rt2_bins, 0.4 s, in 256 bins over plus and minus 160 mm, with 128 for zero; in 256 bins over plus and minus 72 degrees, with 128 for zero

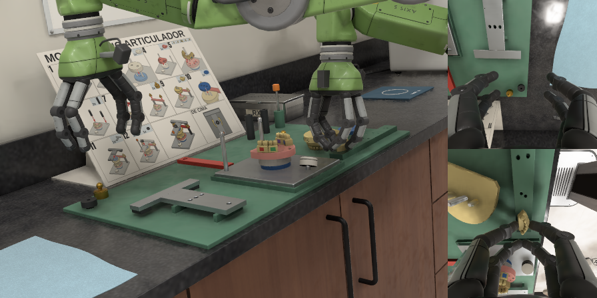R 402 38 38, -1 18 -98, -100 -3 0, 14, tips 19 -12 146, 18 18 147, -18 5 146, -18 -7 146. L 569 421 144, 0 0 -100, -2 100 0, 80, tips 18 48 147, 18 -48 147, -18 -48 147, -18 48 146. Base. Camera -199 929 327, 68 -68 -25, -72 -68 -13

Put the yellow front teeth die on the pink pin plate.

0 132 145 159 128 129 128 255 128 128 128 128 128 128 128 128 128 128 128 128 128 128 128 128 128 128 92 128 128 128 128 128 128 128 128 128 128 128 128 128 128 128
